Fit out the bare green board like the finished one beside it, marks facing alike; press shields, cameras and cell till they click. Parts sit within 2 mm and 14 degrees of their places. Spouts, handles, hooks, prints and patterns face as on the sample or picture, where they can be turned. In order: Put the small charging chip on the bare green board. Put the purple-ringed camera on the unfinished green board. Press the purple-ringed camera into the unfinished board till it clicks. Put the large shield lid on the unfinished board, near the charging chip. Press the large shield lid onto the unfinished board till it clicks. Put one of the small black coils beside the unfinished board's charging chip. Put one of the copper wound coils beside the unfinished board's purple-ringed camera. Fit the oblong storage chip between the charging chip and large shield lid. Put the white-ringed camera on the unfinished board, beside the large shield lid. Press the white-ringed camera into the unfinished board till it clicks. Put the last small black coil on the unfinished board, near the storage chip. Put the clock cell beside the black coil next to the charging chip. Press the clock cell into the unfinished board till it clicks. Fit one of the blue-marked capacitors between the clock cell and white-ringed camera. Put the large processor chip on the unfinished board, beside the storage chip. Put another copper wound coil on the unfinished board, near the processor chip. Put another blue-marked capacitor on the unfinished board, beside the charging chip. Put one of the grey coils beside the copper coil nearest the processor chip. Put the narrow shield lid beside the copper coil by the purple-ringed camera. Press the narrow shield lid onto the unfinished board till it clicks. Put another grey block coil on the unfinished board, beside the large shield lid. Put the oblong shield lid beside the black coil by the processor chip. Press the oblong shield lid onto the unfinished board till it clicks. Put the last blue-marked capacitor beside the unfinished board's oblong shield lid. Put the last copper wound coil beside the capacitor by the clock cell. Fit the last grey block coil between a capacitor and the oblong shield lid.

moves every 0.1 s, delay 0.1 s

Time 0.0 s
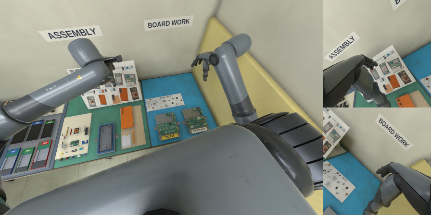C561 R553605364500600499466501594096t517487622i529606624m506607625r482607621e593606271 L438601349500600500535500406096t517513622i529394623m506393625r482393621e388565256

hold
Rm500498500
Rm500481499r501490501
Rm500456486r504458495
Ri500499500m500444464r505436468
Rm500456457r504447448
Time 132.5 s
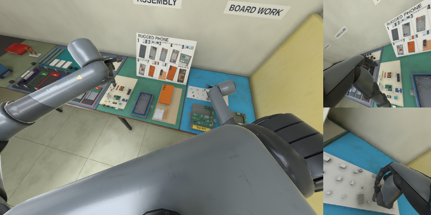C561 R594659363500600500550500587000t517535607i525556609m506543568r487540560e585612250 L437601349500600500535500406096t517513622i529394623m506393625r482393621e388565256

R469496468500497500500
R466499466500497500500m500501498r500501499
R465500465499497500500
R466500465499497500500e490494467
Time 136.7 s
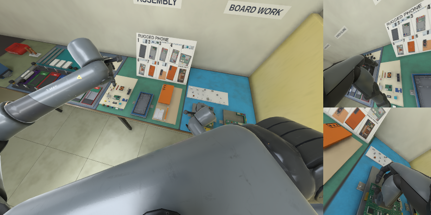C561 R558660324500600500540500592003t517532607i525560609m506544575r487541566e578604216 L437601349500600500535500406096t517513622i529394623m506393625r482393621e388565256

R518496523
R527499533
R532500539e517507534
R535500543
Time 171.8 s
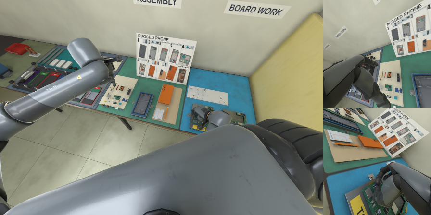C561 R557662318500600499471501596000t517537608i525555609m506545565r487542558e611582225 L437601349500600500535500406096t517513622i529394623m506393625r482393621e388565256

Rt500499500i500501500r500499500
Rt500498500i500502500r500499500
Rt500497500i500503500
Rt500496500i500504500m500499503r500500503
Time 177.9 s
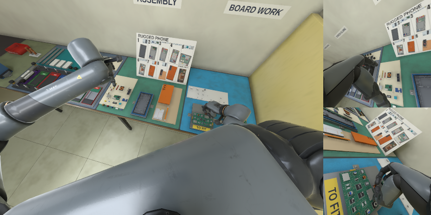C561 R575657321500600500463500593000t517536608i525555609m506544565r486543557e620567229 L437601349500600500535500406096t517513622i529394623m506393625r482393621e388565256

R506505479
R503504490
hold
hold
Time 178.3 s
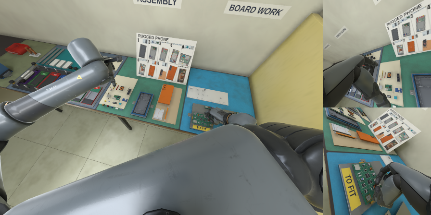C561 R578659312500600500463500593000t517536608i525555609m506544565r486543557e617563220 L437601349500600500535500406096t517513622i529394623m506393625r482393621e388565256

hold
R501502501500503499500e497506499
R501504501500506499500
R501506501500505500500
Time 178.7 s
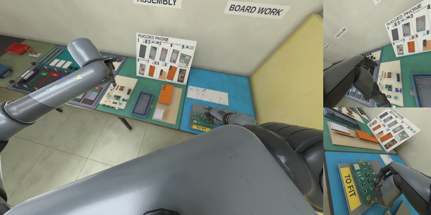C561 R578660313501600500466501594000t517536608i525555609m506544565r486543557e617564220 L437601349500600500535500406096t517513622i529394623m506393625r482393621e388565256

R501506500
R501505500500501500500
R500504500
R500503500
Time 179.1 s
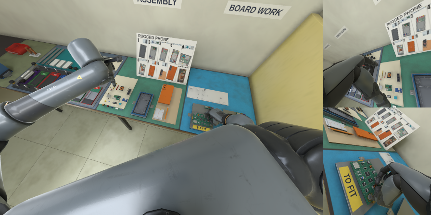C561 R578662313500600500469500595000t517536607i525555609m506544565r486543557e615568218 L437601349500600500535500406096t517513622i529394623m506393625r482393621e388565256

Ri500497499
R500501500t500501500i500499500
Rt500499500i500501500
Rt500498500i500502500
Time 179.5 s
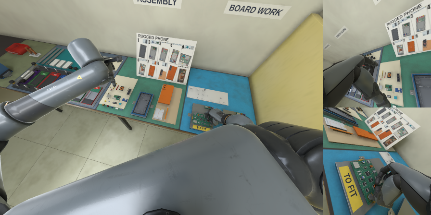C561 R578663313500600500469500595000t517536608i525555609m506544565r486543557e615569218 L437601349500600500535500406096t517513622i529394623m506393625r482393621e388565256

Rt500497500i500503500
Rt500497500i500504500m500500501
Ri500504500m500499505r500499504
Rm500499507r500499505
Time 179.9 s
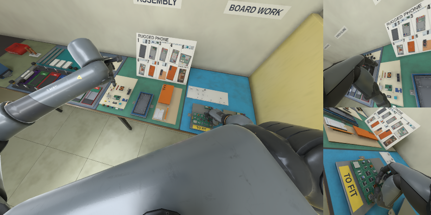C561 R578663313500600500469501595002t517533608i525558609m506544565r486543557e614569218 L437601349500600500535500406096t517513622i529394623m506393625r482393621e388565256

Rm500500506r500499505
Rm500500504r500499505
Rm500500503r500499504
Rm500500502
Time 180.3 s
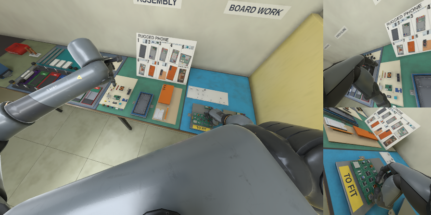C561 R578663313500600500469501595003t517532608i525560609m506543572r487541564e614569218 L437601349500600500535500406096t517513622i529394623m506393625r482393621e388565256

hold
hold
R500498500500501499500r500500501
R500496500501501499500m500500501
R500493500
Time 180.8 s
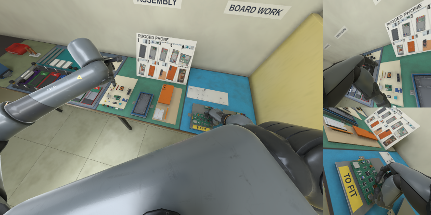C561 R578662313501600500470501595003t517532608i525560609m506543574r487541566e614569218 L437601349500600500535500406096t517513622i529394623m506393625r482393621e388565256

R500491501
R501492508
R502493516500499500500
R504496530500498500500
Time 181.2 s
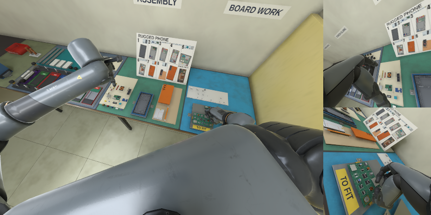C561 R579659315501600500470500595003t517532608i525560609m506543575r487541566e615568218 L437601349500600500535500406096t517513622i529394623m506393625r482393621e388565257

R505499542500498500500
R507500550499497500500
R507501555499497500500
R507501557500497500500
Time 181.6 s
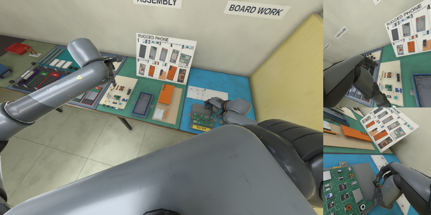C561 R581658334502600500466501594003t517532608i525560609m506543575r487541566e621568235 L437601349500600500535500406096t517513622i529394623m506393625r482393621e388565256

R507501556500497501500
R507501556500497501500
R507501555501497500500
R506502553501497500500
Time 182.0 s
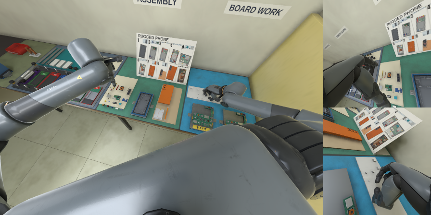C561 R585659360501600500463501593003t517532608i525560609m506543575r487541566e623566261 L437601349500600500535500406096t517513622i529394623m506393625r482393621e388565256

R505504547500497500500
R504504535
R502503522501499500500
R501502509
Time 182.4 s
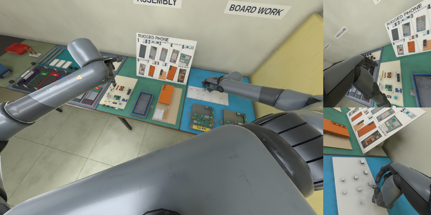C561 R588660378501600500460501592003t517532608i525560609m506543575r487541566e618566280 L437601349500600500535500406096t517513622i529394623m506393625r482393621e388565256

R500501502
hold
hold
R499503500500499499500
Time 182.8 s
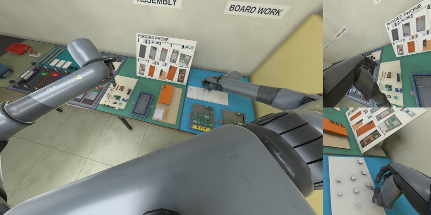C561 R588660379501600500459500591003t517532608i525560609m506543575r487541566e617568282 L437601349500600500535500406096t517513622i529394623m506393625r482393621e388565256

R499506500
R500508500500499500500
R500508500500499500500
R500507500
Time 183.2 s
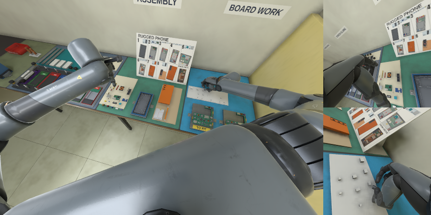C561 R588663379502600500458501591003t517532608i525560609m506543575r487541566e617569282 L437601349500600500535500406096t517513622i529394623m506393625r482393621e388565256

R500505500
R500504500
Rt500503500i500497500
R500501499t500505500i499495500
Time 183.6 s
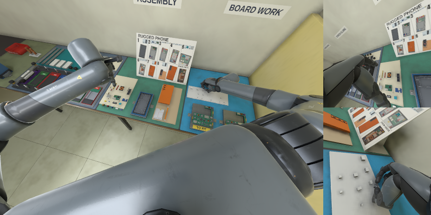C561 R588665379502600500458501591003t517533608i525560609m506543575r487541566e616571283 L437601349500600500535500406096t517513622i529394623m506393625r482393621e388565256

hold
Rt500504500i499495500
Rt501499499i500499499
Rt501502498i500497497m500500498r500500499
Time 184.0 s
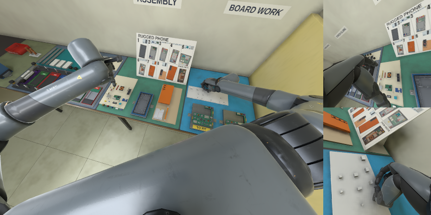C561 R588665379502600500458500591000t517536608i525556610m506543575r487541566e616571283 L437601349500600500535500406096t517513622i529394623m506393625r482393621e388565256

Ri500497497m500500497r500500497
R500498500t501504498i500496498
R500494500m500500497r500500497
R500490500m500500497r500500497
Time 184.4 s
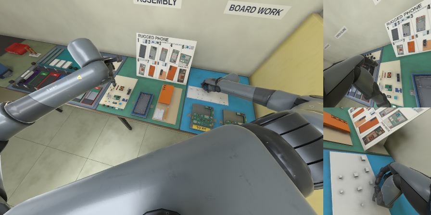C561 R588665379502600500458501591000t517535607i525556609m506543572r487541564e616571283 L437601349500600500535500406096t517513622i529394623m506393625r482393621e388565256

R499488499500499500500m500500497
R497487495500494500500m500500497r500500497
R495487488500489500500
R493490480500481500500m500500497r500501497e506474500
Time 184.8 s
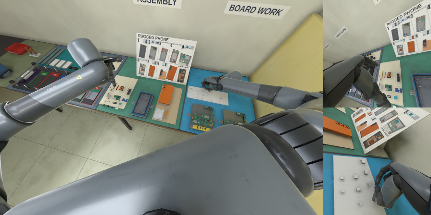C561 R587660378502600501452501588000t517535607i525556609m506544568r487541560e617566283 L437601349500600500535500406096t517513622i529394623m506393625r482393621e388565256

R491494472499474499500e505481497
R488496466499468500500
R486498462499463500500m500501498r500501499
R484499459499460501500
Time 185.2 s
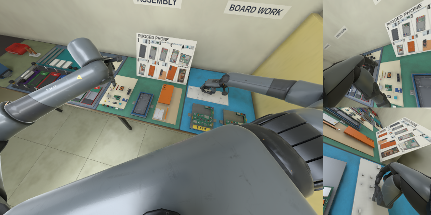C561 R583657365503600501421502561000t517535607i525556609m506544566r487542558e620558281 L437601349500600500535500406096t517513622i529394623m506393625r482393621e388565256

R484499457499459501500
R484500456499459500500e501501496
R484500456499458500500e500499500
R484500457498458500500
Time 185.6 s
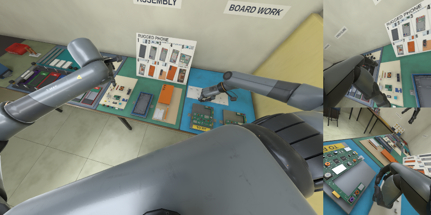C561 R576657346503600501400503504000t517535607i525556609m506545564r487542557e621560277 L437601349500600500535500406096t517513622i529394623m506393625r482393621e388565256

R483500456498458500500
R484500456499458500500
R484500455499458500500
R485500458499461500500
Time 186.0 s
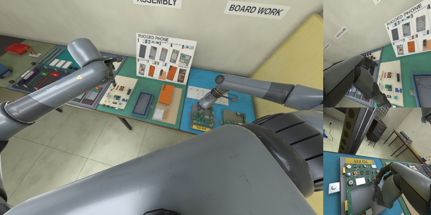C561 R569657326502600501417502444000t517535607i525556609m506545564r487542557e621560278 L437601349500600500535500406096t517513622i529394623m506393625r482393621e388565256

R486500462499464500500
R488501470499471500500
R492502480499481500500
R496501489499490500500
